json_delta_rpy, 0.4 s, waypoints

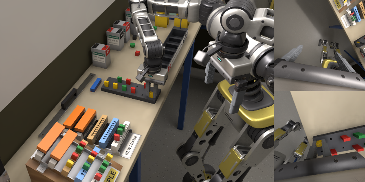R 318 -137 897, 0 0 -100, 77 -64 0, 17. L 298 272 1221, 0 0 -100, 0 -100 0, 110. Base. Camera 688 782 1735, -24 -73 -64, -95 32 0

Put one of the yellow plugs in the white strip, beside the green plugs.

{"right": {"position": {"x": 9.4, "y": 8.4, "z": 48.3}, "grip": 0.00}}
